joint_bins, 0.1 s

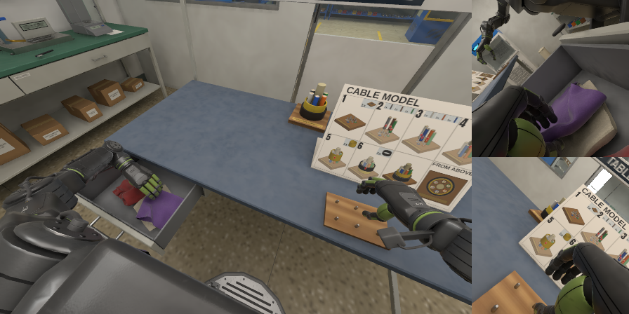R joints 75 77 -90 141 25 -52 69, 424 -205 899, 32 10 -94, 90 28 34, 43, tips 15 18 124, 21 76 125, 4 76 125, -12 76 122, -28 78 109. L joints 17 62 -26 50 117 -106 -135, 292 475 703, -1 -36 -93, 24 91 -35, 23, tips 15 -28 124, 21 -66 125, 4 -66 125, -13 -66 122, -27 -68 110. Torso joints 351. Base. Head 22 48. Camera 94 31 1318, 62 25 -74, 37 -93 0

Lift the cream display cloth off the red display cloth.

128 128 128 128 128 128 128 112 128 128 128 128 128 128 128 128 128 128 128 128 128 128 128 125 131 130 134 129 131 133 71 128 129 128 128 127 128 128 127 128 128 128 128 128 128 128 128 128 128 128 128 128
